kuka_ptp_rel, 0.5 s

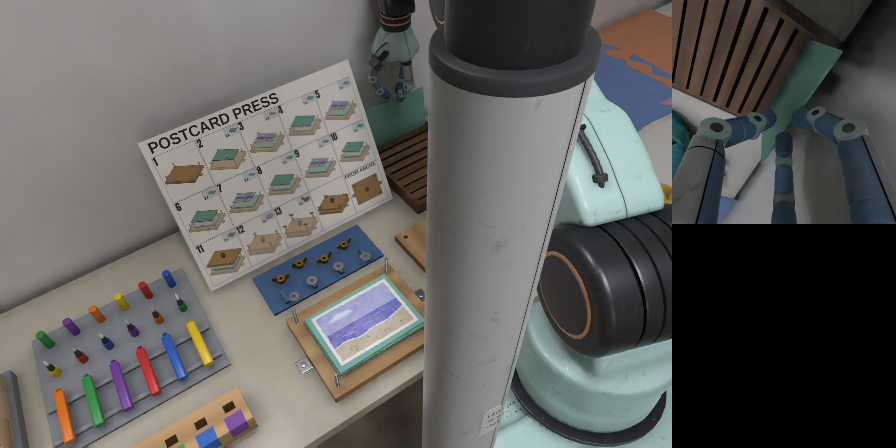R joints 12 62 48 1 67 -18, 662 -143 930, -2 0 -100, 99 10 -2, 18, tips 0 -17 146, 15 9 146, -14 8 146. Torso joints 319. Base. Camera -150 318 1559, 63 -22 -75, -42 -90 -8

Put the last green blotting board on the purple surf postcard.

PTP_REL {A1 -0.36, A2 3.00, A3 -5.92, A4 -0.05, A5 2.94, A6 0.42}
